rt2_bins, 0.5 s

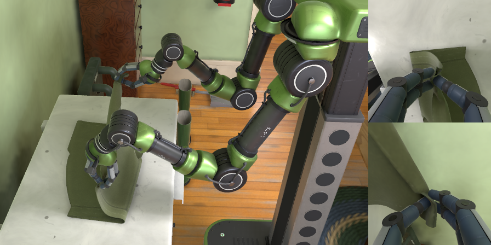R 598 -171 1088, 93 -13 -34, 32 -16 93, 0, tips 0 -5 146, 12 6 147, -12 7 148. L 597 262 999, 0 0 -100, 95 -30 0, 0, tips 0 14 143, 12 -1 146, -12 0 145. Base. Camera 395 1163 1929, -2 -79 -61, -100 0 4

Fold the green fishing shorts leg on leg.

0 137 128 123 131 132 129 255 128 128 128 128 128 128 128 128 128 133 126 126 127 133 128 255 128 128 128 128 128 128 128 128 128 128 128 128
